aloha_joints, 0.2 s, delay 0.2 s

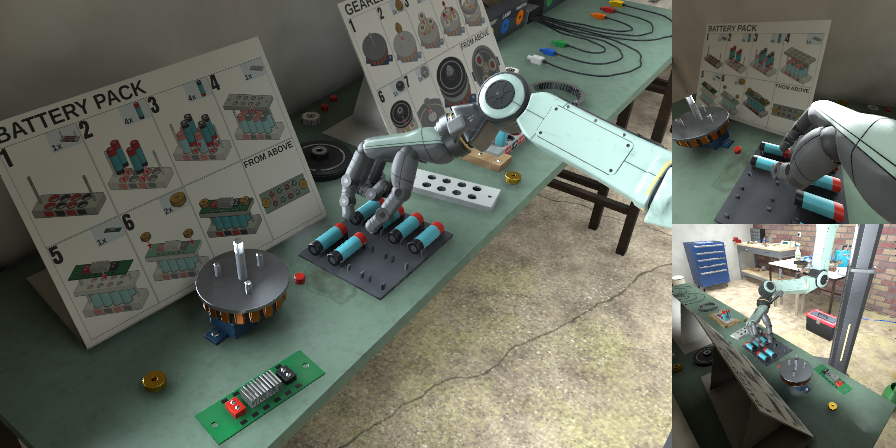R joints -50 -2 98 39 -59 -6, 262 476 61, -46 35 -82, 53 85 7, 11, tips 19 35 149, 20 78 150, 8 52 90, -13 49 80. Torso joints 745. Base. Camera -537 393 642, 79 12 -60, 14 -99 -1
[-0.878, -0.030, 1.706, 0.679, -1.036, -0.105, 0.10, 0.019, 0.035, 0.149, 0.020, 0.078, 0.150, 0.008, 0.052, 0.090, -0.013, 0.049, 0.080, 0.745, 0.000, 0.000, 0.000]

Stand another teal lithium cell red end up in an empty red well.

[-0.924, -0.032, 1.618, 0.691, -0.936, -0.131, 0.09, 0.019, 0.035, 0.149, 0.020, 0.078, 0.150, 0.008, 0.052, 0.090, -0.013, 0.049, 0.080, 0.745, 0.000, 0.000, 0.000]
